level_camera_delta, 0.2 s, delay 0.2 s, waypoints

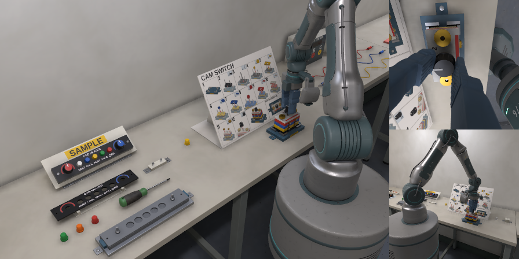R 386 846 1284, 3 100 -6, 34 -7 -94, 29. Base. Camera 956, 0 59 81, 100 0 0

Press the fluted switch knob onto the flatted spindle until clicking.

R500504500499499501492 B500500500
